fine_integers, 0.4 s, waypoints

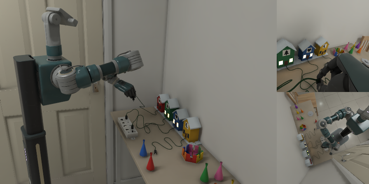R 517 -12 202, 44 -6 -90, 33 -92 22, 0, tips 14 38 123, 22 57 126, 7 45 63, -10 43 56, -22 42 51. Base. Camera -304 -1276 829, 53 77 -37, 83 -56 3
51747,-1243,20151,28684,5667,6457,0,1360,3758,12337,2181,5745,12639,669,4518,6272,-992,4270,5583,-2182,4187,5083,0,0,0

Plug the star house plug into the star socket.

48450,-2030,16558,28582,2802,10062,0,2031,4827,12050,1837,4319,12074,665,4466,6308,-1021,4223,5597,-2144,4176,5100,-1,4,-1
